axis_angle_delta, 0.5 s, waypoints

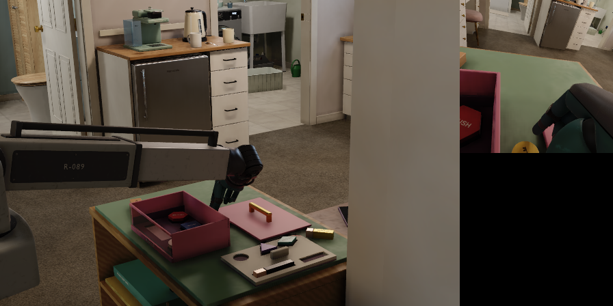R 764 163 854, -28 28 -92, 65 76 3, 19, tips 15 21 121, 15 74 123, 6 36 85, -9 31 77, -18 32 69. Base. Camera -325 -1131 1554, 64 71 -30, 74 -67 -3

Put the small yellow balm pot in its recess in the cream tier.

position: -0.1 0.1 -1.8; rotation: -0.96 0.26 0.01 0.4; gripper: 1.6; thumb: 0.0 0.2 0.0; index: 0.0 -0.7 0.0; middle: 0.0 0.1 0.2; ring: 0.0 0.0 0.2; little: 0.0 0.0 0.2
base: 0.0 0.0 0.0
